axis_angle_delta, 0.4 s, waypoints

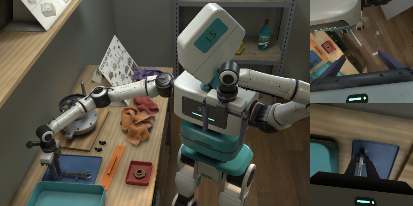R 492 -598 24, 0 0 -100, -91 -42 0, 31. L 271 139 447, 0 0 -100, 0 100 0, 128. Base. Camera 1190 489 1330, -65 -46 -61, -55 84 -4

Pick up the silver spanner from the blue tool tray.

right position: 0.0 0.0 0.0; gripper: 0.0
